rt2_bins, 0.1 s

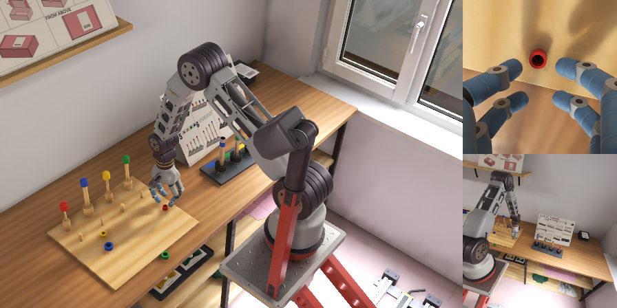R 748 17 46, -7 3 -100, 97 25 -6, 31, tips 18 -24 147, 18 23 146, -18 20 145, -18 -20 146. Base. Camera -217 962 1425, 45 -61 -65, -77 -64 6

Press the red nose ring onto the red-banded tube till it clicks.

0 128 128 128 128 128 128 188 128 130 128 128 125 127 128 128 128 128 128 128 128 128 128
